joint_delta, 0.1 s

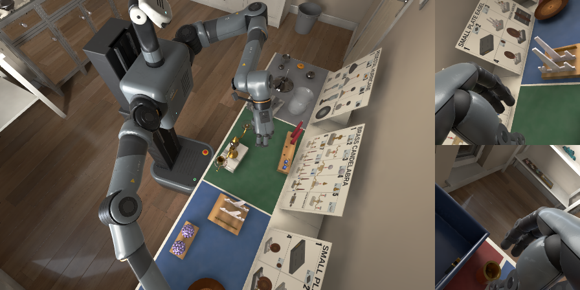R joints 49 91 -93 51 106 -91 147, 255 -782 75, 0 0 -100, -100 2 0, 44, tips 17 17 124, 26 77 125, 6 77 125, -13 40 67. L joints 95 52 -75 121 81 -56 35, 483 -88 283, 3 5 -100, -50 86 2, 39, tips 17 -19 124, 26 -74 125, 6 -75 125, -13 -40 66. Torso joints 600. Base. Camera 459 -513 996, -14 43 -89, 95 31 0

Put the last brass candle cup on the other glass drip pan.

R498496500497499503501501t500500500i500501500m500500499r500500500 L500500500500500500500501t500500500i500500500m500500500r500500500 B500500500
